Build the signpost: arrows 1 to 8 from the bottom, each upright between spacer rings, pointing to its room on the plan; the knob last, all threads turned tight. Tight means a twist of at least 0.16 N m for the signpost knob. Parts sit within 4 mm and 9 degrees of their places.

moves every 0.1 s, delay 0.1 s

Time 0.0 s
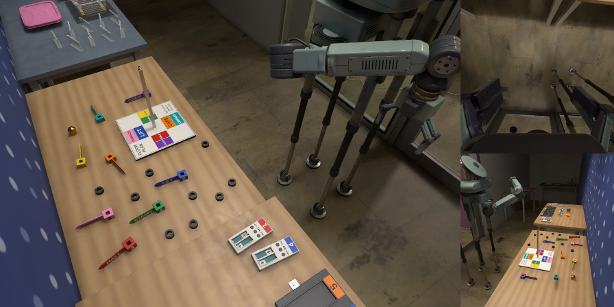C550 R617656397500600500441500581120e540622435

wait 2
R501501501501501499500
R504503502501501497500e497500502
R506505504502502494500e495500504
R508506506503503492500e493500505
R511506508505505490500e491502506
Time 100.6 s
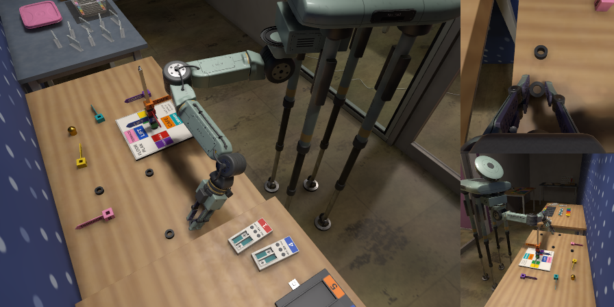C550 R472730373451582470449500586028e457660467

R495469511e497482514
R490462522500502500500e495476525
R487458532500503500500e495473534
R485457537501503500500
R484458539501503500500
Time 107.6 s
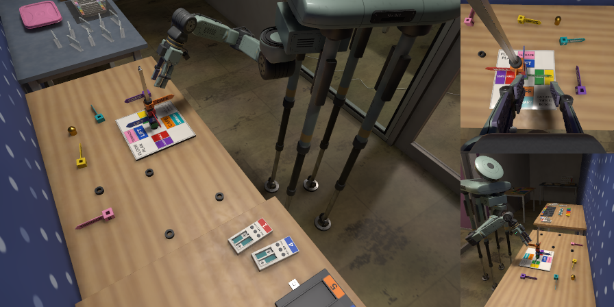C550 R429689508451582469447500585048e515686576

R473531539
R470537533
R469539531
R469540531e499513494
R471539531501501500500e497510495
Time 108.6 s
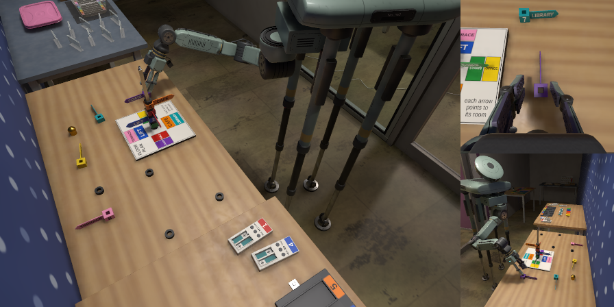C550 R405721540452582469447500585048e519700572

R498504502
R499502500
hold
hold
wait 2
R501504500500499500500
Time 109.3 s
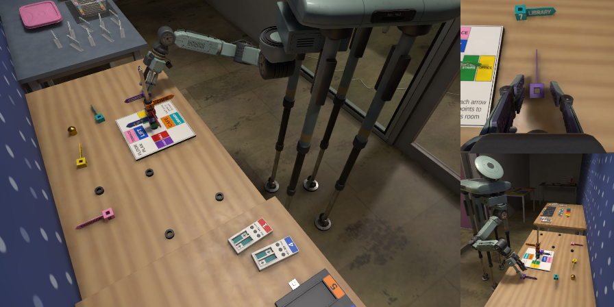C550 R404722541451582470447500585048e518701572

R502509501
R502515501
R501518501
R500514500
R500508500500500500475
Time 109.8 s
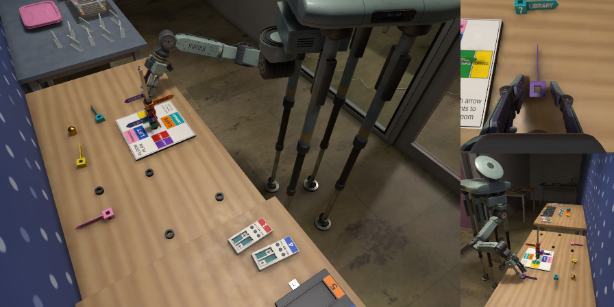C550 R404727541452582469446500584048e520704571

hold
R500502500
hold
hold
hold
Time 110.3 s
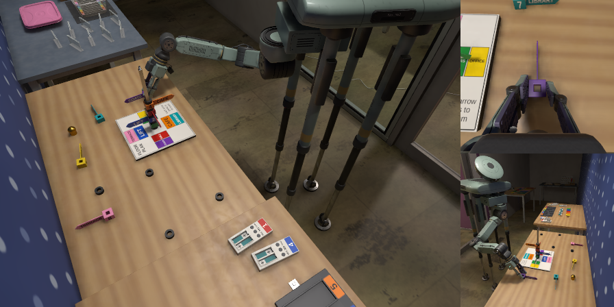C550 R404730541452582469446500584032e520705570

hold
hold
R500495500
R500488500
R502476500500498500500e497486507
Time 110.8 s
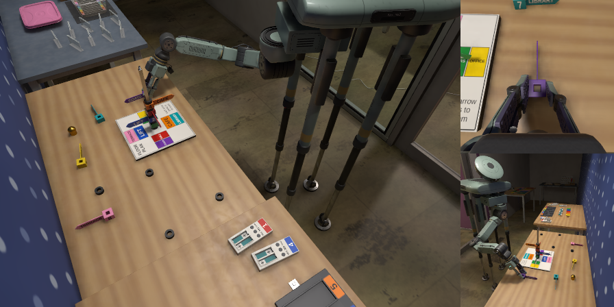C550 R404729541452582469446500584031e520704571

R505466499500497500500e497481509
R512458497500493500500e499479510
R519452494500490500500e500478510
R525450493500486500500e502477510
R528451492500484500500e502477509
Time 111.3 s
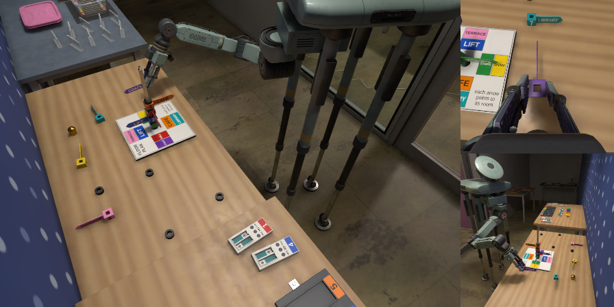C550 R409712540454582465439500579031e519696575

R530453493499484500500e502478508
R529459493499485500500e502480507
R524466494500487500500
R519473495500489500500
R514482497499492499500
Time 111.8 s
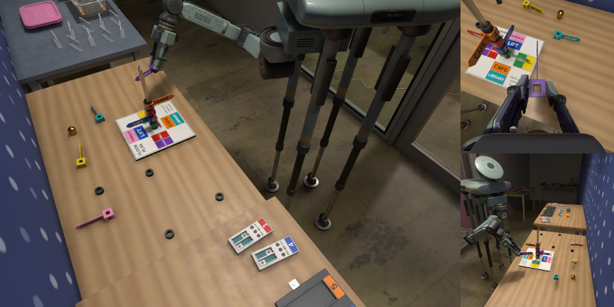C550 R423689536464582455421499562031e521685579

R509489498
R504495499500498500500
hold
hold
hold
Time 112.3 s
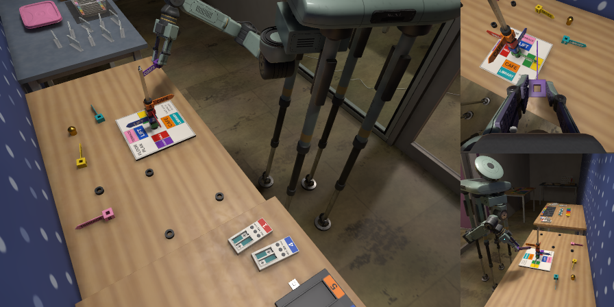C550 R427684535468582452417500555031e521683579

B504497505
B510490515
B518482526
B526475536
B533469545
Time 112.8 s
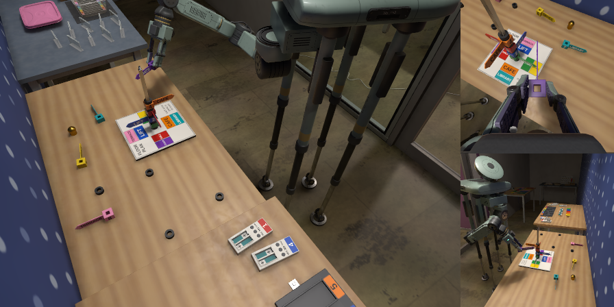C550 R420684531470582451414500551031e514683579

B538465552
B541463556
B543461559
B543460560
B543461559
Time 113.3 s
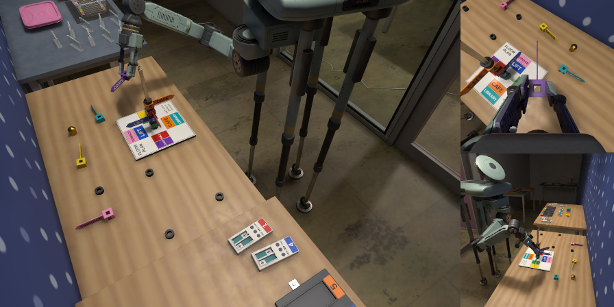C550 R395684511481582446406500534031e479683577

B540464555
B536467550
B529472542
B523478533
B516485522
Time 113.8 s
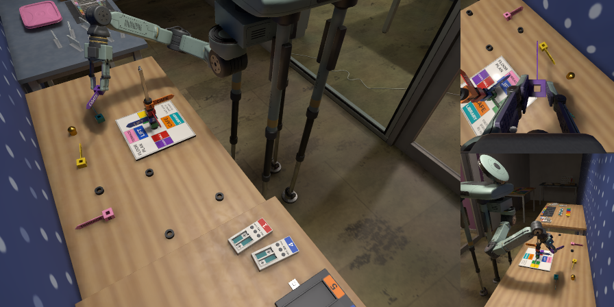C550 R374684488491582444401500515031e441683567

B508493511
hold
hold
hold
hold
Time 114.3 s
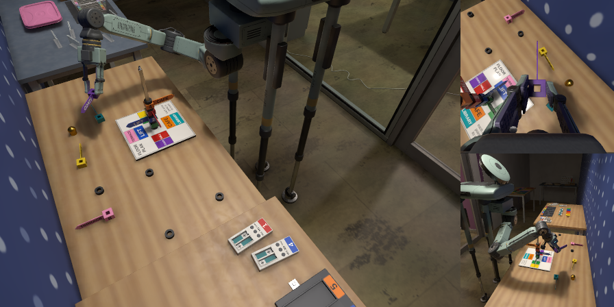C550 R373684485492582443401500514031e438683566

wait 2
R501496500
R502490501500499500500
R505481501500497500500
R508474502500495500500
R514465502500493500500
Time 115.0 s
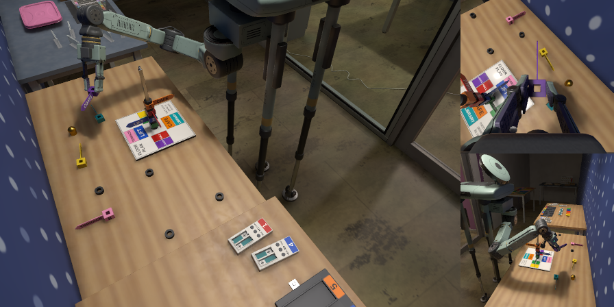C550 R373680486493582443401500512031e437681566

R520460502500490500500e496474502
R527457503500487500500e502462508
R533459503500485500500
R540462502500483499500
R545467501499482499500e515462512
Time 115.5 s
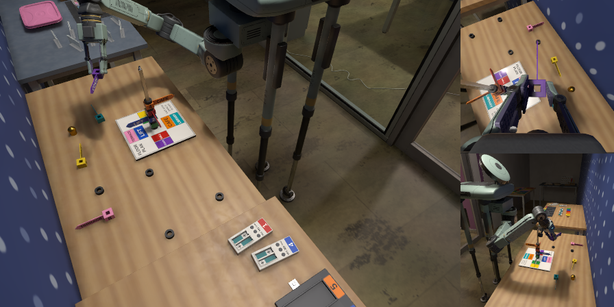C550 R385661487503582443400499494031e436667568

R548473500499481499500e522459517
R549478501500482500500e516473511
R545485500500483500500e504493502
R539491499500485499500e501501501
R533495499499487499500e500501500
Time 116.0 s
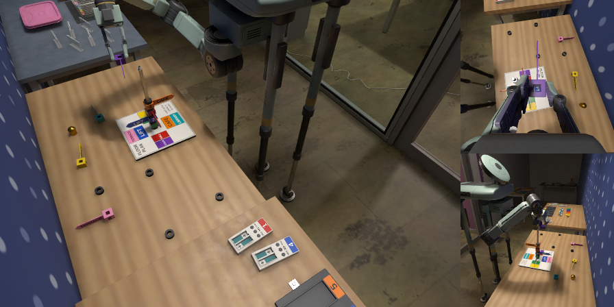C550 R408648486520582447407499464031e442654572

R526498499499490499500
R518501499500493499500
R511502499500496499500
R506502498
R503501499500499500500
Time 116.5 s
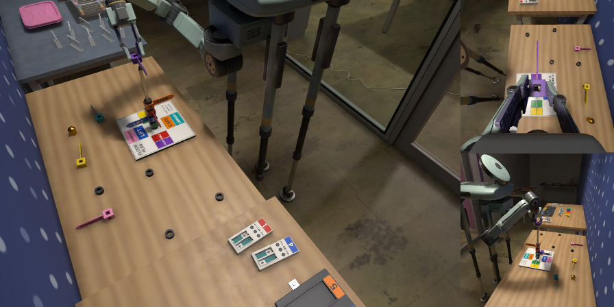C550 R420647486529582451414500449031e442655572

R501501500
hold
hold
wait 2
R500504500
R500508500
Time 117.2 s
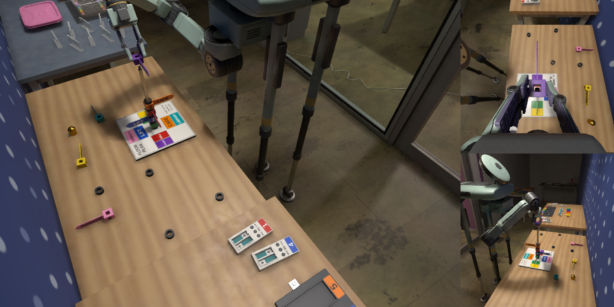C550 R421647486529582451414500449031e442656572

R499512500
R500513500
R500513500
R500512500e504506503
R500512500
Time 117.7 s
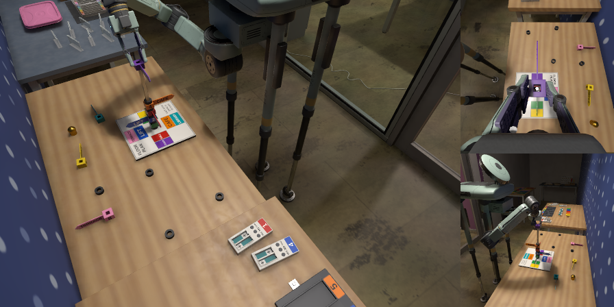C550 R421654485529582451414500449031e443660573

R500514500
R500519500
R500526500
R500536500e513518508
R499544500e520514512
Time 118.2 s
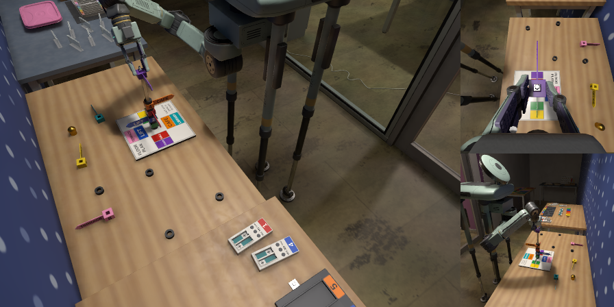C550 R421664485530582451414500449031e445667574

R499548501e519520510
R500545500e514526505
R500537500e510524502
R500526500
R500516500
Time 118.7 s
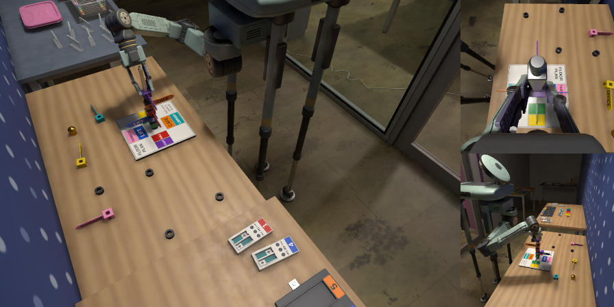C550 R421686485529582451414500449031e453678577

R500509500500500500517
R500504500
hold
R500500500
hold
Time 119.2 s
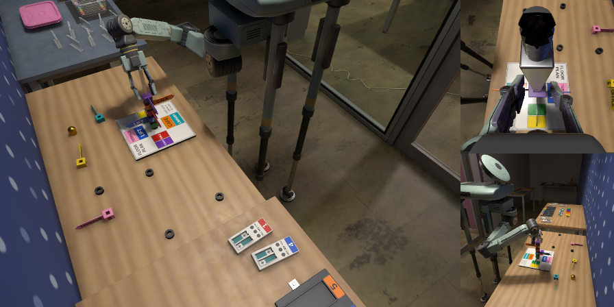C550 R421689485530582450414500449048e454682577

hold
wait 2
R497497504
R495494509
R491490515e504486505
R488487519500500500497e508475509
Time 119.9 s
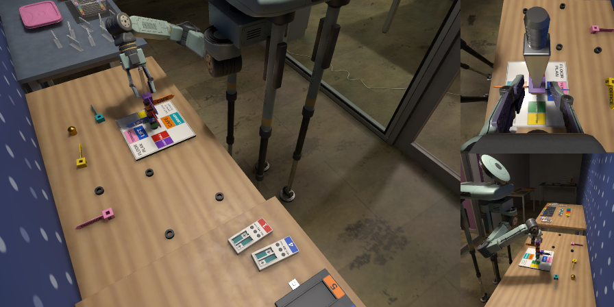C550 R419687489530582450414500449048e455680578

R486488518e506475507
R486492513500498500500e498485501
R482498505501495500500e490485497
R476503496500492500500e481481492
R470508486500489500500e469485483
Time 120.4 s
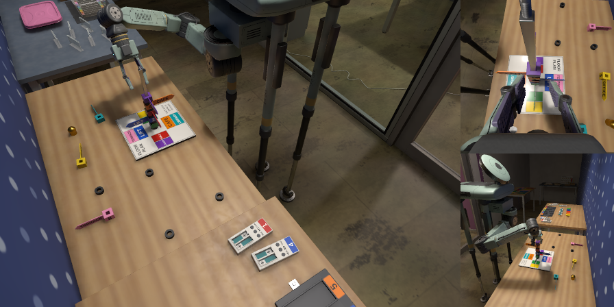C550 R412684494532582452417500445045e454671579

R465513477500488500500e457494472
R466517466501488501500e455500467
R472520458501491501500e458502465
R480521451500494501500e464503466
R486523448
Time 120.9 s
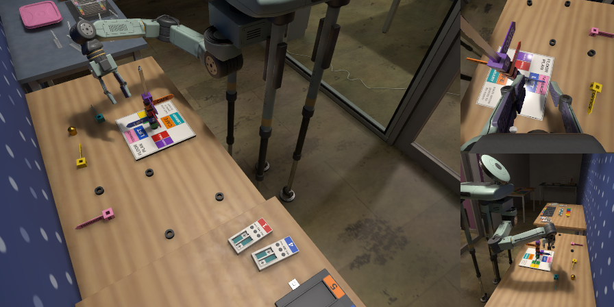C550 R396691479541582459429501430045e435668566

R492522446500502501500
R495523445500504501500e478508471
R497522445500506501500e480507471
R497521446499507500500e483514471
R498522445499508500500e483517468
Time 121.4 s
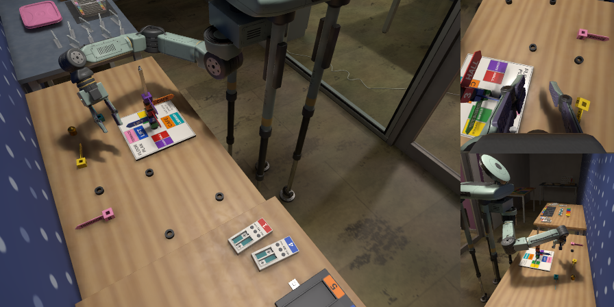C550 R392702452539582458426501433045e421671550

R497523446500508501500e485513469
R495523446500508501500e485511466
R493522447499507501500e486510464
R492524448499507500500e488508465
R490524449499507500500
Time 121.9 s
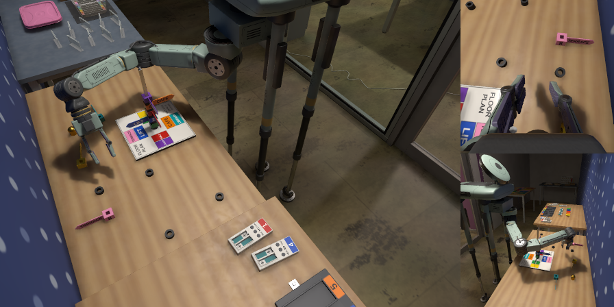C550 R388714425533582454419500442045e413677533

R490522457500506501500
R491519466500504501500
R493514476
R495510484499502500500
R497506492
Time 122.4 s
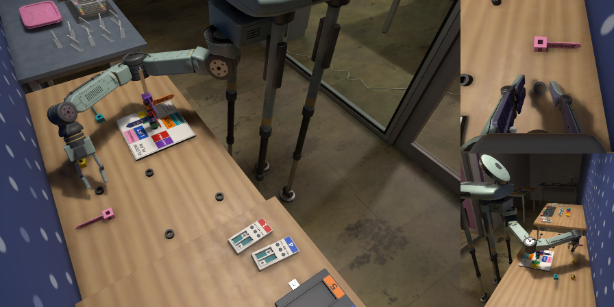C550 R384723407530582452415501447045e408680517

R499503496
hold
R500500499
hold
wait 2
R500504501
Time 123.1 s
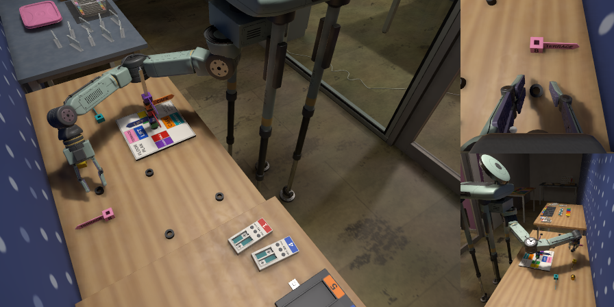C550 R383725406530582451414500448045e408681515

R501508501
R501513501e501503502
R501514501500500500476
R500510501
R499505500
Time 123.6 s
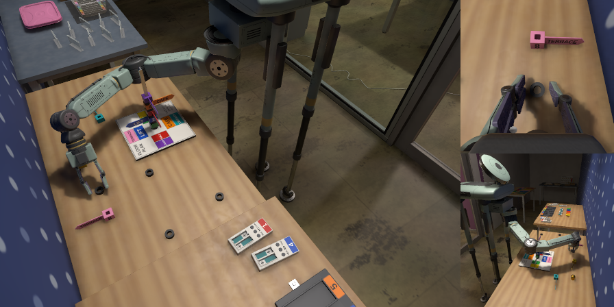C550 R384730406530582451414500448043e409683515

hold
hold
hold
hold
hold
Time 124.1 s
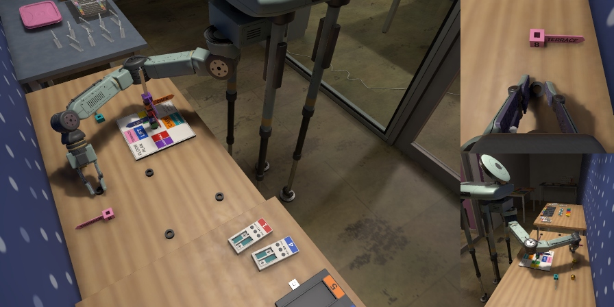C550 R383730406530582451414500448029e409684515

R501495500500500500490
R501489501
R502478505
R504469511500501500500
R507462521e502482524
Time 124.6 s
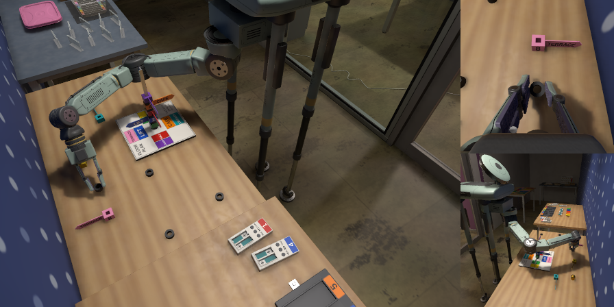C550 R384724407529582451414500449028e409682516

R511459529500501500500e504479531
R513456535500501500500
R514456536500501499500
R514455535500501499500e509482530
R514454534500501499500e510479529
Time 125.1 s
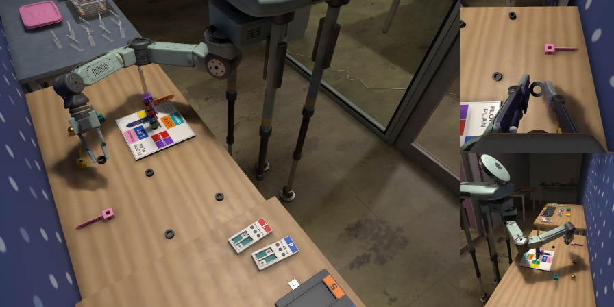C550 R391700424527582450413499451028e412671534

R514452533e510477526
R513452531500501499500
R512450529
R512448527e509475515
R513448526501498499500e509474514
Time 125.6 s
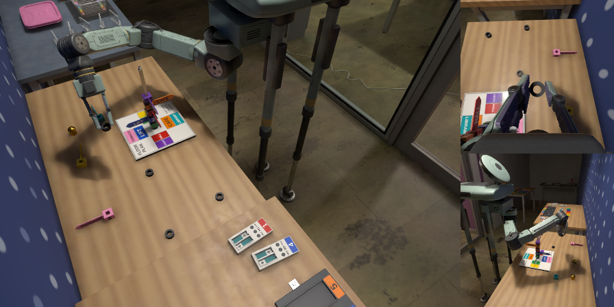C550 R397678438527582449412499453028e417663544

R514450528e510476514
R516453532500497500500e512481516
R519461536e516487521
R521467542500497499500e519491524
R523474547e523496528
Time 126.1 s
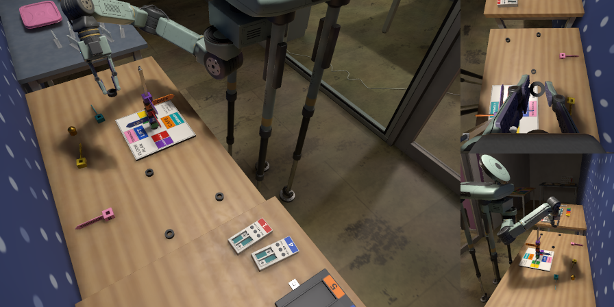C550 R406655454528582450413499451028e423652553

R524482550500498499500e525503529
R524487550e528506530
R521492545e526508526
R518495538e523507521
R513498527
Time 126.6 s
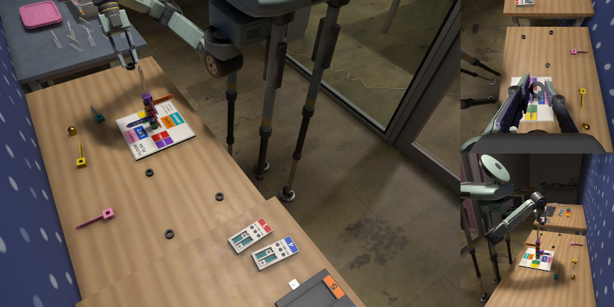C550 R417647478529582451414500449028e437653567

R509501518
R505502510
hold
R500501501
hold
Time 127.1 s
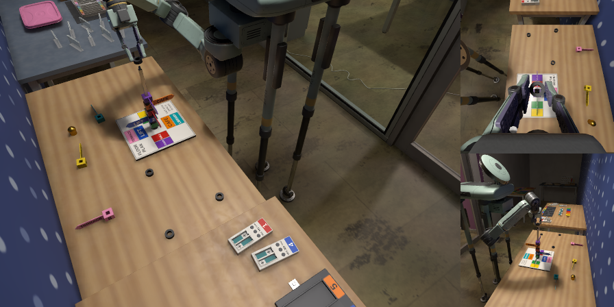C550 R421648485530582451414500449028e442656572

hold
R500500500
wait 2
R500505500
R500509500
R500513500
R501513500e503510503
R500514501e504507503
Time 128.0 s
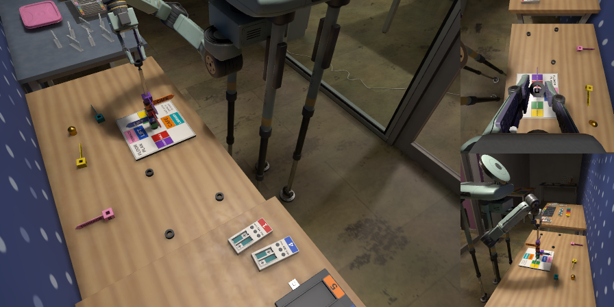C550 R421651485530582451414500449028e442658572

R500513501
R500514500
R500517500
R500524500
R500533500e509520505
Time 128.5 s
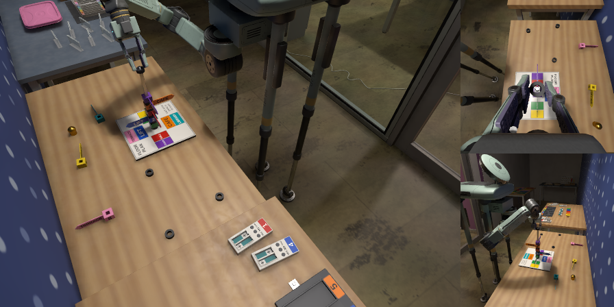C550 R421658485530582451414500449028e444664574

R500541500e517514510
R500545500e519517511
R500541500e515520507
R500531500e509519502
R500520500e506512502
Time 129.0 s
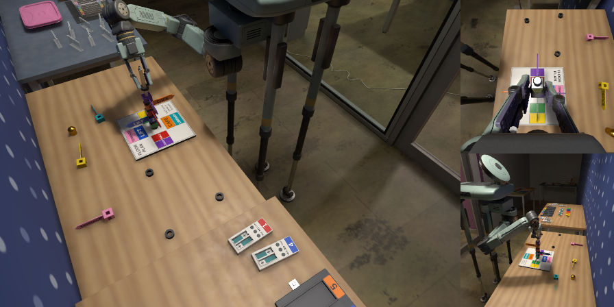C550 R421680485530582451414500449028e452675577

R500512501500500501517
hold
hold
hold
hold
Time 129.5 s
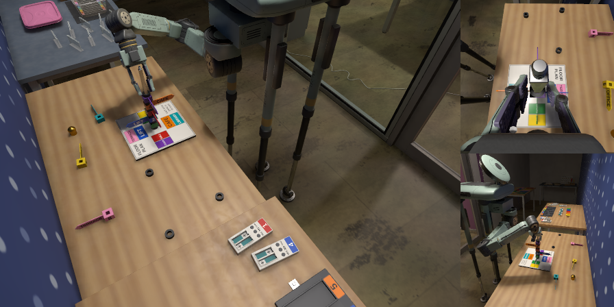C550 R421684485529582451414500449044e453677577

hold
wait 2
R498498503
R495495507
R491490514e503489503
R488488519500500500503e509477508
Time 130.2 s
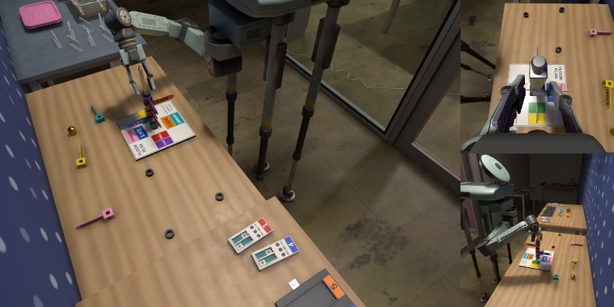C550 R420683486529582451414500449046e453677577

R486488519e508476507
R484493515
R477500508
R469507502500501500500
R460513495e476500486
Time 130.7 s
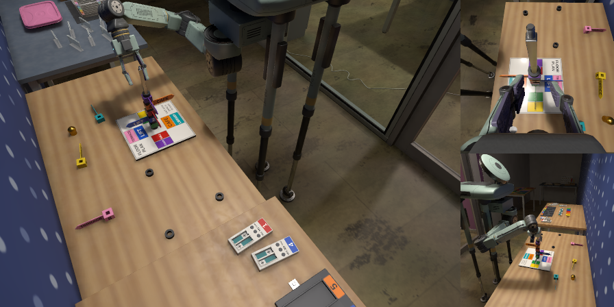C550 R412679494529582450414500449049e454670579

R454518490501502500500e474499484
R452522483501502500500e471502480
R455523477500503501500e470504477
R461525469500503501500e471504476
R467525461500503501500e473506475
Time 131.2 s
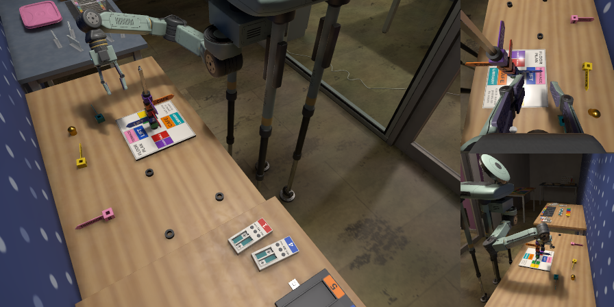C550 R390688489529582450413501451049e440671570

R475524455500504501500e474506474
R479525452500504501500e476509473
R482525452500504501500e478508473
R482525452500505501500e479507472
R481527452500505501500e480507471
